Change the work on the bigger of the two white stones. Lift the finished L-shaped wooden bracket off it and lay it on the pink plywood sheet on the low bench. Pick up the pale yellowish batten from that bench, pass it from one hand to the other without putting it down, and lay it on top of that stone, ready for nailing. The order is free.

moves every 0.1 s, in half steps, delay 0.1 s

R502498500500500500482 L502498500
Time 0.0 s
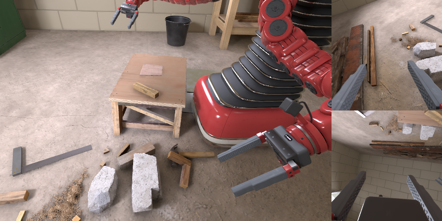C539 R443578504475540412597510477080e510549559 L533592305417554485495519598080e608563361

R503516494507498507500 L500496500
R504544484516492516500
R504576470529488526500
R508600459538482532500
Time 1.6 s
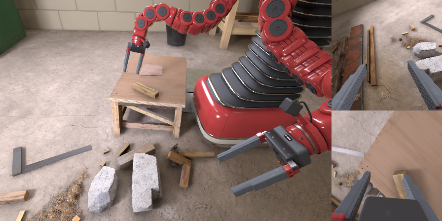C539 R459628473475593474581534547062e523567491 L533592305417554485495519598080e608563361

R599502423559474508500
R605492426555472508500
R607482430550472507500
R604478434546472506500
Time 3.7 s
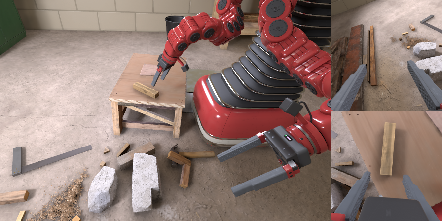C539 R493625449468592523559500581062e559566455 L533592305417553485495519598080e608563361

R477572519
R477576519
R480566515
R484554514
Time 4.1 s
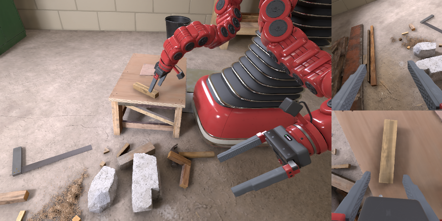C539 R490635451469592524559499581062e555572459 L533592305417554485495519598080e608563361

R486544512
R488536511
R493524507
hold
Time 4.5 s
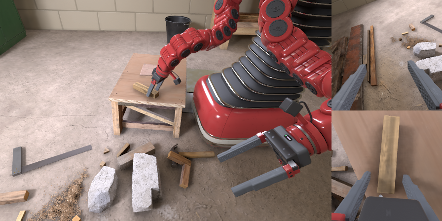C539 R487644454468592523559500581062e552575462 L533592305417554485495519598080e608563361

R500504502
R500500502500500500460
R500498500500500500460
R500498500500500500460
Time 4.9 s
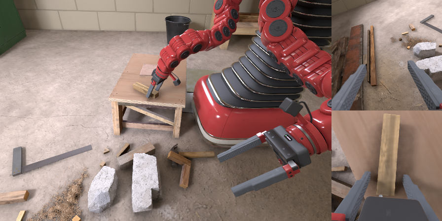C539 R486645454469592523559500581062e551576462 L533592305417553485495519598080e608563361

R502498500500500500460
R502498500500500500460
R502498500500500500490
R500496500500500500490
R500484500498500500490
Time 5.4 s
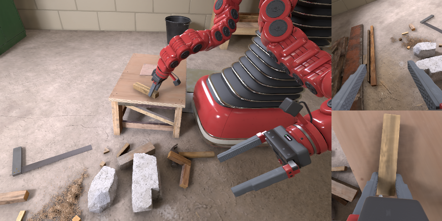C539 R487645454469592523559500581031e551576462 L533592305417553485495519598080e608563361

R500468500
R500448502
R500434502
R500426502
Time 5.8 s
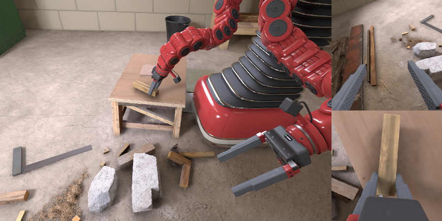C539 R487641454469592522558501581031e552575462 L533592305417553485495519598080e608563361

R500430500
R500450502
R500472500502500500500
R500488500
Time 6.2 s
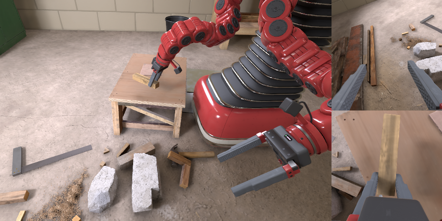C539 R487631454469592522559501581031e553570459 L533592305417553485495519598080e608563361

hold
hold
hold
R480492495498478500500 L499498534501510494482
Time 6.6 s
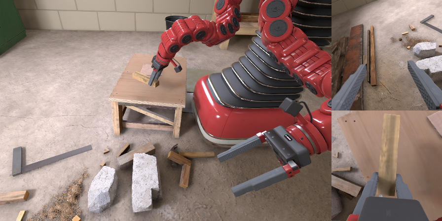C539 R487629454469592523559500581031e553569459 L533592305417554485495519598080e608563361

R461488491494458497500 L494498570504520488500
R445486488493442495500e467484520 L491496608504530482500
R443484488493438495500 L486494629505538480500
R447484491493436495500 L484494643505542478500
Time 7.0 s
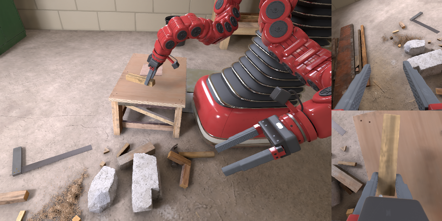C539 R480628452467594513538501592031e550568460 L532591316420559494506518598062e609561363

R450484493492436497500 L481490649505542476500
R455484492492434499500 L480486647505540476500e489476507
R457484492494434499500 L476482646503538478500e483476506
R461484493494436501500 L472478644503534480500e473476502
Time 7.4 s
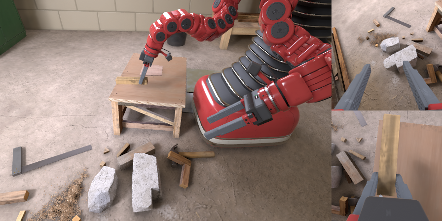C539 R472626451468595496501504600031e543566465 L528590341429569512530514594062e610557366

R465486493494436501500 L468474643503532480500e467474502
R468486496492436501500 L466472641500530482500
R472486496492434501500 L465470638500528482500
R476486499490434501500 L461470636500526484500
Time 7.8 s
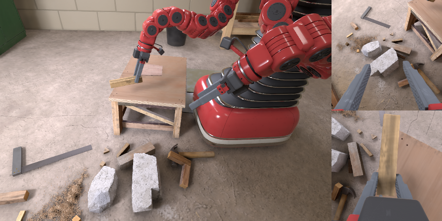C539 R466624450472594482465507593031e535565471 L522586364440577523547510588062e606552367

R480488499490436501500 L455470633500522484500
R484490500490436501500 L449476632498522486500
R486488500490436501500 L445484634498522486500e395478502
R488486502490436501500 L440496631498522486500e377494511
